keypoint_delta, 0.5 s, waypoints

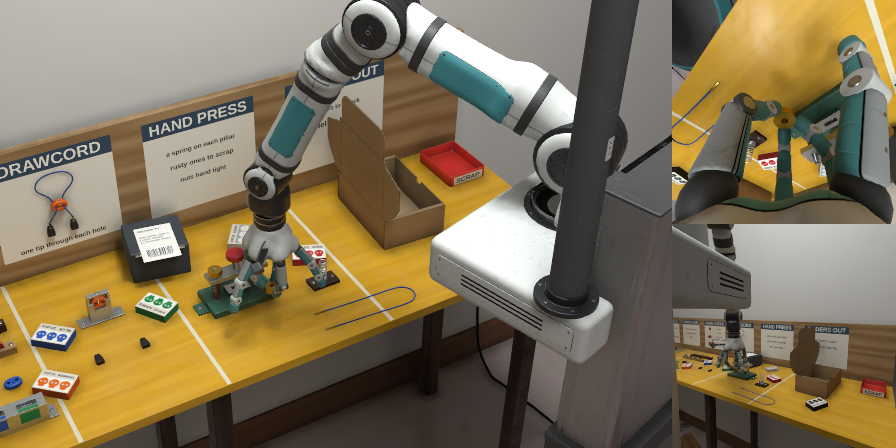R -118 1292 1571, 0 100 0, -42 0 91, 22, tips 0 -18 145, 89 -29 145, 12 16 146, -11 16 145, -89 -29 145. Base. Camera 1370, 0 59 81, 100 0 0

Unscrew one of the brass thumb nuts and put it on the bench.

R481556469495500512507501484t501512494i500500500m492490493r507493495l500500500 B500500500
